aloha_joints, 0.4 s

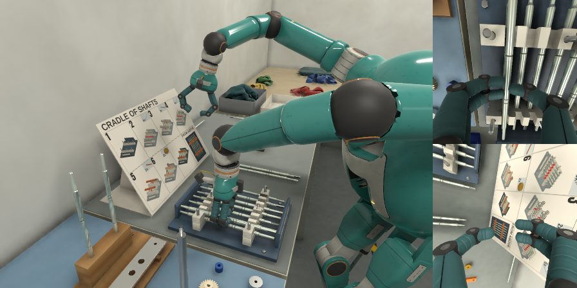R joints 125 74 -103 95 99 -67 61, 584 -268 224, 29 -1 -96, 92 -27 28, 31, tips 0 -24 129, 12 23 131, -12 24 130. L joints 114 38 -108 81 -74 61 -61, 536 72 44, 0 1 -100, -52 -85 -1, 4, tips 0 14 129, 12 -7 131, -12 -7 131. Torso joints 440. Base. Camera 652 652 554, -14 -89 -43, -99 15 1
[1.990, 0.668, -1.890, 1.421, -1.284, 1.068, -1.057, 0.03, 0.000, 0.014, 0.129, 0.012, -0.007, 0.131, -0.012, -0.007, 0.131, 2.175, 1.287, -1.802, 1.665, 1.731, -1.174, 1.069, 0.24, 0.000, -0.024, 0.129, 0.012, 0.023, 0.131, -0.012, 0.024, 0.130, 0.440, 0.000, 0.000, 0.000]

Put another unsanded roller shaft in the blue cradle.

[1.990, 0.668, -1.891, 1.422, -1.285, 1.068, -1.057, 0.16, 0.000, 0.021, 0.129, 0.012, -0.017, 0.131, -0.012, -0.017, 0.131, 2.176, 1.287, -1.802, 1.666, 1.731, -1.174, 1.069, 0.25, 0.000, -0.024, 0.129, 0.012, 0.024, 0.131, -0.012, 0.023, 0.130, 0.440, 0.000, 0.000, 0.000]
